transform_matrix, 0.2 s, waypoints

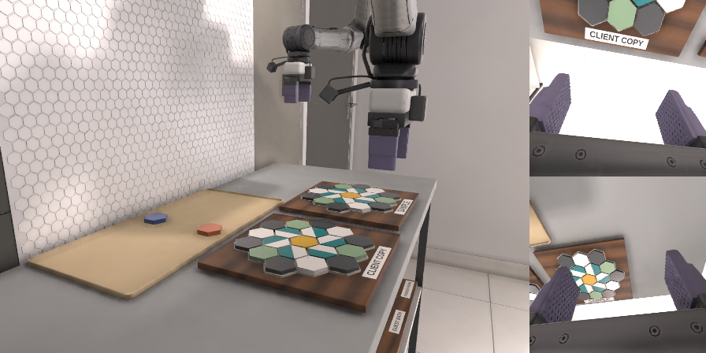R 230 -230 266, 0 0 -100, 0 -100 0, 94. L -134 250 198, 0 -1 -100, 0 -100 1, 94. Base. Camera -243 872 309, 46 -86 -23, -88 -47 0
right matrix: 1.000 0.000 0.000 0.230 0.000 -1.000 -0.001 -0.230 0.000 0.001 -1.000 0.266; gripper: 0.094
left matrix: 1.000 0.002 0.003 -0.134 0.002 -1.000 -0.006 0.250 0.003 0.006 -1.000 0.198; gripper: 0.094
base: 0.000 0.000 0.000

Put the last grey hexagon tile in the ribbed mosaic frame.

done
